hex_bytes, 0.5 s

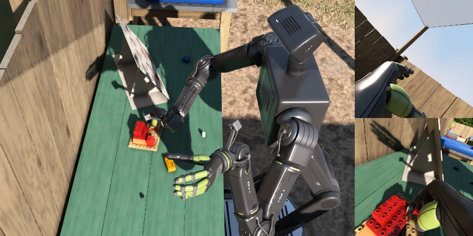R -98 1457 1272, -40 91 10, -10 -16 98, 2, tips 16 35 124, 16 59 125, 7 45 63, -10 43 56, -22 42 51. L 8 890 629, -98 -16 -11, -16 35 92, 96, tips 15 12 123, 21 -106 124, 4 -106 125, -13 -107 122, -28 -104 102. Base. Camera 1512, 1 74 67, 100 -2 0

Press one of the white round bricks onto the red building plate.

80180A81E800800800FFF80080F8018017F38008008008008008008008008008008027FF7FC800800800000800800800800800800800800800800800800800800800800800800
